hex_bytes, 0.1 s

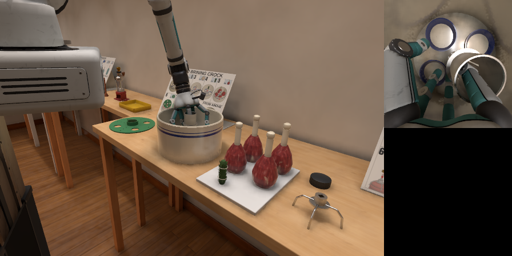R 4 333 844, 22 93 -28, -96 26 10, 88, tips 0 -65 146, 24 -5 155, 38 52 146, -13 22 156, -26 -2 155. Base. Camera 1269, 1 36 93, 100 -2 0

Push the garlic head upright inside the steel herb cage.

8058058027E48027F871D800800800800800800800800800800800800800800800800800800
